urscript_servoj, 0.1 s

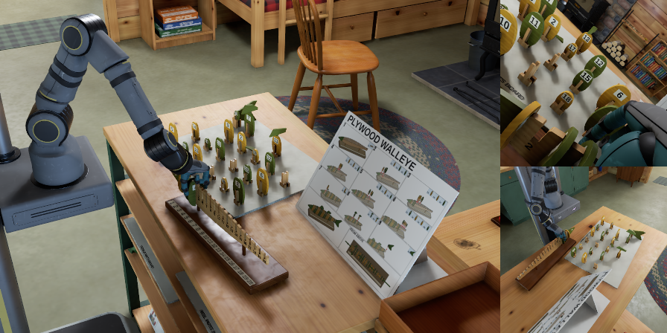R joints 21 20 -30 126 74 46 -113, 371 -197 86, -1 12 -99, 99 14 1, 28, tips 13 11 105, 13 66 105, 5 38 53. Torso joints 581. Base. Camera -118 -1549 1059, 36 76 -53, 90 -43 0
servoj([0.3744, 0.3557, -0.5217, 2.1988, 1.2857, 0.8075, -1.9792])
rq_move(165)
set_thumb([0.013, 0.011, 0.105])
set_index([0.013, 0.066, 0.105])
set_middle([0.005, 0.038, 0.053])
set_torso([0.581])
set_base([0.000, 0.000, 0.0000])

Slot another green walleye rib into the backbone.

servoj([0.3744, 0.3573, -0.5211, 2.1963, 1.2848, 0.8077, -1.9771])
rq_move(214)
set_thumb([0.013, 0.017, 0.105])
set_index([0.013, 0.061, 0.105])
